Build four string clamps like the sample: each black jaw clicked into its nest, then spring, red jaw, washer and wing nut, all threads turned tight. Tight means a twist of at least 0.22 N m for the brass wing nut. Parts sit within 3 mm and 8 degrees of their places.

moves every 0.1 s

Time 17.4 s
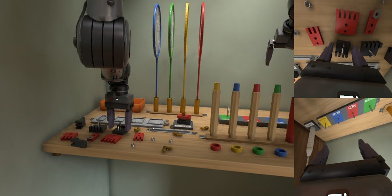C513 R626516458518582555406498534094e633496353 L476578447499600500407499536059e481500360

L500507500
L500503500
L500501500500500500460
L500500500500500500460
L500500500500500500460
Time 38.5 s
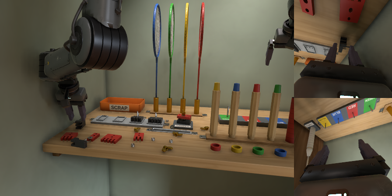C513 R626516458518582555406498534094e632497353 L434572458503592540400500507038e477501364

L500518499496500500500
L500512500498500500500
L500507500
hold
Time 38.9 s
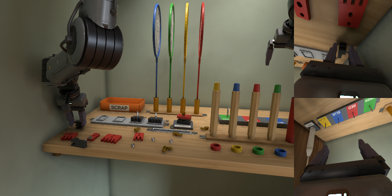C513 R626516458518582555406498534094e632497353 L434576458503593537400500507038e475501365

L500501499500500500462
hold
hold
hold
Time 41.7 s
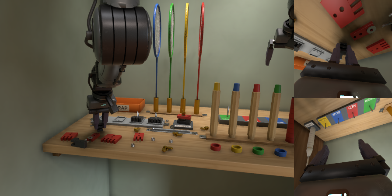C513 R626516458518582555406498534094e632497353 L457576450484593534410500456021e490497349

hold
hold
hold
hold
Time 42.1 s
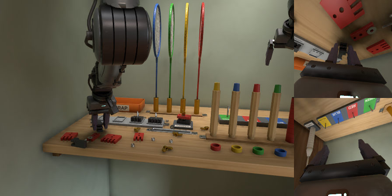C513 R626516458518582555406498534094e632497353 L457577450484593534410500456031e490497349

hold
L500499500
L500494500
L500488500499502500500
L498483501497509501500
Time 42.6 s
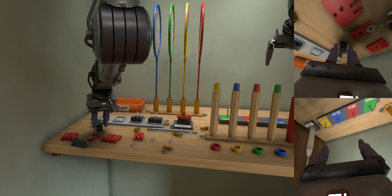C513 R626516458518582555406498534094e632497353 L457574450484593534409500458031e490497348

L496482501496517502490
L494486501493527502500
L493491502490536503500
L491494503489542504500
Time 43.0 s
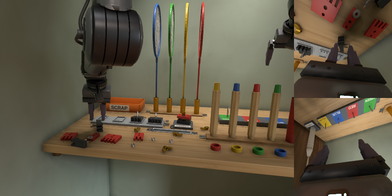C513 R626517458518582554406498534094e632497353 L455568451493596528400494497026e485498351

L490497502488544504500
L490498501488545503500
L489498501488544503500
L490498501489541503500
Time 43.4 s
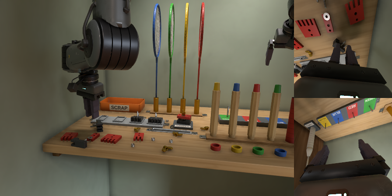C513 R626516458518582555406498534094e632497353 L450567451501599512422493562021e482501367

L491498501490537503500
L494498500493527503500
L496499500495516502500
L498500500497508500500
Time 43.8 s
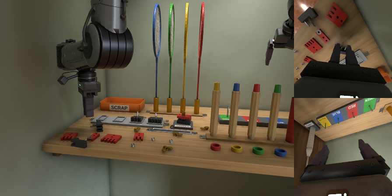C513 R626516458518582555406498534094e632497353 L446566451500600500454499589021e479502377

hold
hold
hold
L500505500
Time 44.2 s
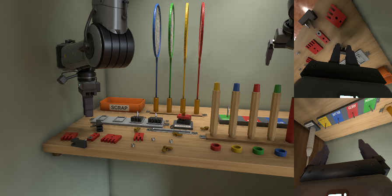C513 R626516458518582555406498534094e632497353 L446566452500600500457500590021e480502378

L500510500500499500500
L500517499e482499487
L500521499501498500500e479498487
L500521499e479498490
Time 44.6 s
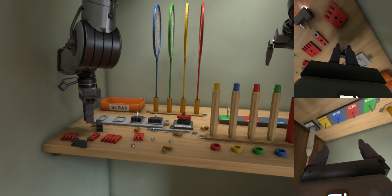C513 R626516458518582554406498534094e632497353 L446573451500600500455500589021e472501374

L499517500
L499512500500500500500
L500508500
hold
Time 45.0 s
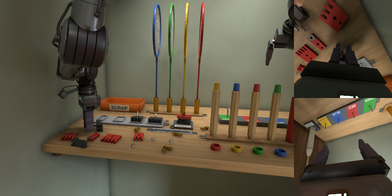C513 R626516458518582555406498534094e631497354 L446579451500600500454500589021e467500373

L501501500500500500479
hold
L500500500
hold
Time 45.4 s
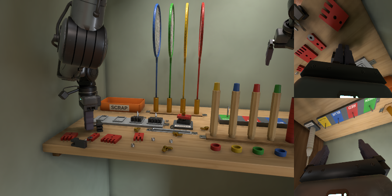C513 R626516458518582555406498534094e632497354 L446579451500600500454500589008e466500373

hold
hold
L500499500
L501494500501501500500
L502489500502503500500
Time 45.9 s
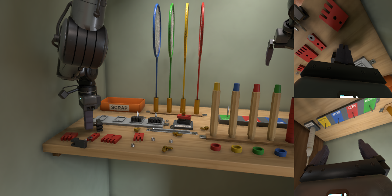C513 R626516458518582555406498534094e631497354 L446578451500600501455499589004e467500372

L506485500505509500500
L510484501510516501500
L515488502516525502500e477490462
L520494502521533503500e463481452
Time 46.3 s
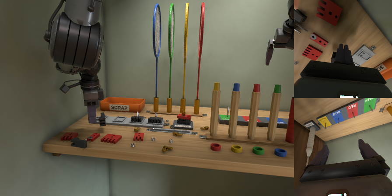C513 R626516458518582555406498534094e632497354 L451572452500599515478485596004e464499362

L522496502524537505500e458474451
L522497503526538508500e462472458
L518497504527537512500e470474467
L513496504528535516500e478478475
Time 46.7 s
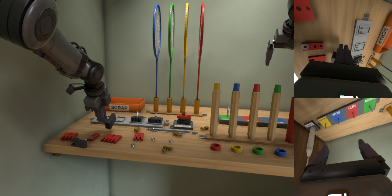C513 R626517458518582554406498534094e632497353 L460570453507587549535452580004e448488344

L508495504528533520500e484483483
L503495504529531523500e488488490
L498495505529528525500e491493496
L495495506529525527500
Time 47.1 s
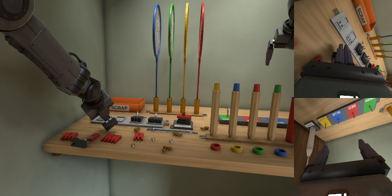C513 R626516458518582554406498534094e632497353 L462568455512566574576446536004e442482339

L491494506530521529500
L489495505529518530500
L490497504525513527500
L492499504520509521500
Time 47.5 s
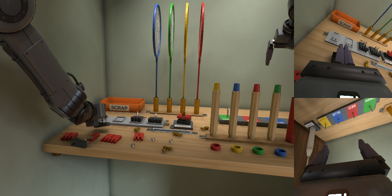C513 R626516458518582555406498534094e631498354 L458566457515531594598485489004e441484344

L496502503513506513500
L498504501506503506500
L499503500502501503500
hold
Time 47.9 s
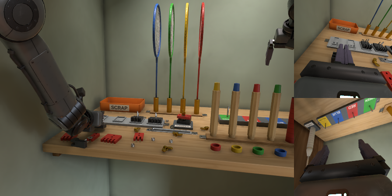C513 R626516458518582555406498534094e631498354 L456567458518521596598501482004e442486348

hold
L499500500500500499500
L499501500
L500503501
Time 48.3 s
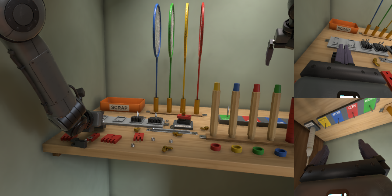C513 R626516458518582555406498534094e631497354 L456567458518521596598500482004e442486348

L501504500500500500510
L500503500
hold
hold
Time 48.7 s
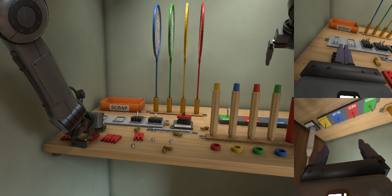C513 R626516458518582555406498534094e631498354 L456569458518521596598500482004e443487349

L500500500
hold
L500499500
L500494500
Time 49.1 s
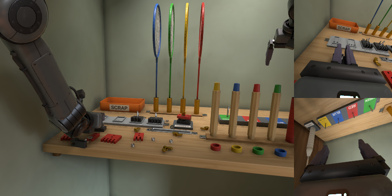C513 R626516458518582555406498534094e631498354 L456568458518521596598500482014e443487349

L500488500500500500534
L500485500
L500485500
L500491500
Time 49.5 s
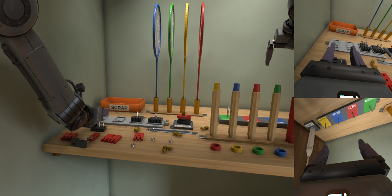C513 R626516458518582555406498534094e631498354 L456563458518521596598500482048e440484346

hold
hold
hold
L500501501500499500500
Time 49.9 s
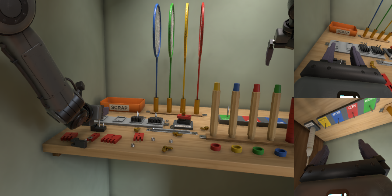C513 R626516458518582555406498534094e631498354 L456562458518521596598500482048e440484345

L499502503498498499500
L498503506496496497500
L497503510495494495500e509505500
L497505513494492494500e512507500
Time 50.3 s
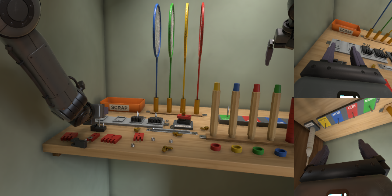C513 R626516458518582555406498534094e632497353 L455563461512526596599494490048e442485345

L497507515492490493500e511508502
L496507516490488491500e512508503
L496508515488486490500e514508503
L497508514487485489500e516509504
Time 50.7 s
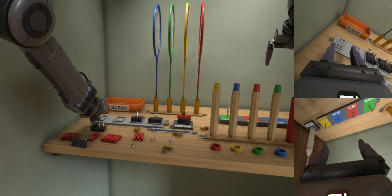C513 R626516458518582555406498534094e632497353 L454567468498541591597480511048e447489347

L499508513486485487500e518510505
L499507511486484486500e519511506
L500506508485483486500e520511507
L502505504483482486500e521510508
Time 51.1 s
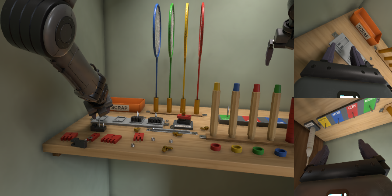C513 R626516458518582555406498534094e631498354 L453570472488562578585465541048e456493349

L505503500483482486500e523510509
L508501497483483486500e523509509
L509499494483484486500e523509510
L510496490483484487500e523508511
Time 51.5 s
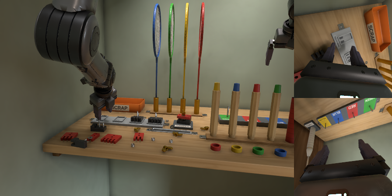C513 R626516458518582555406498534094e632497354 L456570471486580558565463566048e466497353

L511494487482484488500e523507511
L512492484483485489500
L511490483484487491500
L511489481484488492500
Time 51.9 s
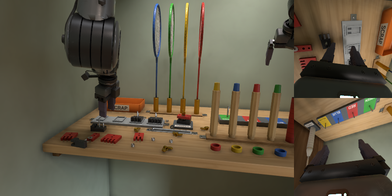C513 R626516458518582555406498534094e632497354 L462566464491595530539476589048e476500358

L511488482485489493500
L510488482486490494500
L508489483488491495500
L507489485489493496500
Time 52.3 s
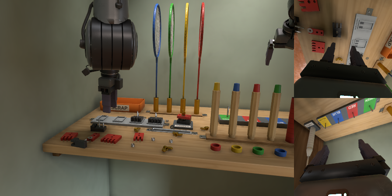C513 R626516458518582555406498534094e632497354 L466561456497599510524491597048e484501361

L506490487491495496500
L504493490493496497500e509500506
L503496493495497499500e506500504
L502497497498498500500
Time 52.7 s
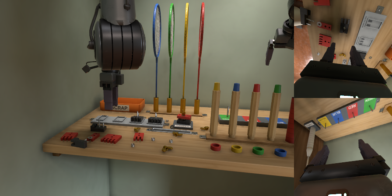C513 R626516458518582555406498534094e632497353 L468557452500600500518500598048e487501363

hold
hold
L498501500
L492503501
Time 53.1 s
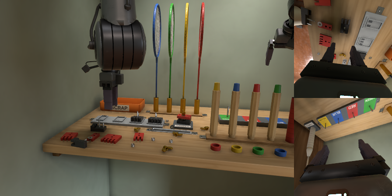C513 R626516458518582555406498534094e632497353 L467558452500600500518500598048e487501363

L484507503499500499500
L476513505
L473516506
L481516503
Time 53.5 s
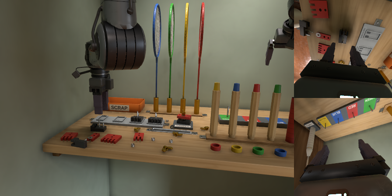C513 R626516458518582555406498534094e632497353 L457563454501600499518501598048e487502369

L491513501
L497507500
hold
L500500500
hold
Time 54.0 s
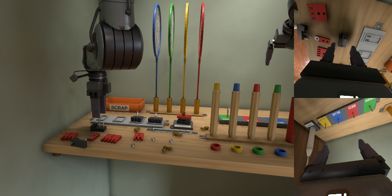C513 R626516458518582555406498534094e632497353 L456566454501600499518500598048e486502370

hold
L500505500
L500510499
L501516498500499501500
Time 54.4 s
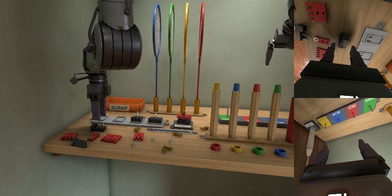C513 R626516458518582555406498534094e632497353 L456569454500600499518500598048e485502370

L501521498500498501500
L500521499
L500517500
L500512500
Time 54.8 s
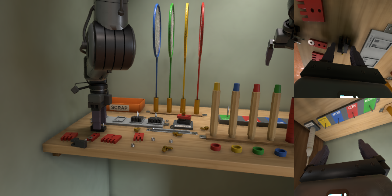C513 R626516458518582555406498534094e632497353 L456578453500600499516501599048e482502370

L500507500
L500503500
L500501500501500500460
L500500500501500500460
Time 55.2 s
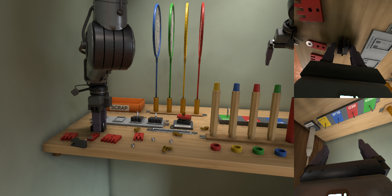C513 R626516458518582555406498534094e632497353 L456579453500600500516500599048e482502370

L500500500500500500460
hold
hold
L500500500500500500460
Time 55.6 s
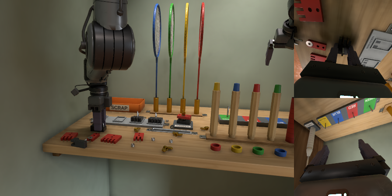C513 R626516458518582555406498534094e632497353 L456579453500600500516500599032e481502370

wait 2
L500499500
L500495500500499500500
L500491501500498500500
L502488504500493500500
